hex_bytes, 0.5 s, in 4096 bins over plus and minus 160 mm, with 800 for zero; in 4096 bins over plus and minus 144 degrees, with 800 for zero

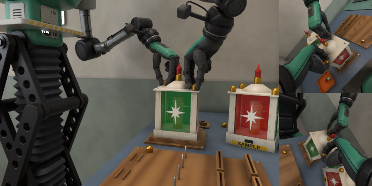R 153 55 612, 0 100 -1, -29 1 96, 10, tips 15 34 124, 24 59 125, 6 60 125, -10 40 64, -21 39 57. L 85 57 745, 1 100 0, -82 0 57, 9, tips 15 -35 124, 24 -59 125, 6 -59 124, -10 -40 63, -21 -39 57. Base. Camera 1028, 0 13 99, 100 0 0

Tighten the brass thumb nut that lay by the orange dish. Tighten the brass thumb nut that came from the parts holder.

8098168007F8803AB6FFF8027E68148008008008008008008027FD7CC7FC8057CF7F87FF7F67FB803ABCFFF8008008007FE8147F68008008008018007BE7FA7F67DB800800800
